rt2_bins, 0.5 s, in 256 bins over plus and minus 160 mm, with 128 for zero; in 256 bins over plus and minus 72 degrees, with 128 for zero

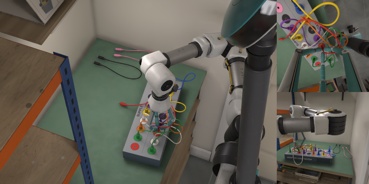R 374 -258 114, -1 1 -100, -62 79 1, 10, tips 0 -11 199, 9 5 199, -10 6 199. Base. Camera 89 587 1486, 24 -56 -79, -92 -39 -1

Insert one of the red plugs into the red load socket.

0 128 128 123 127 128 128 255 128 130 130 128 128 130 128 128 130 128 128 128
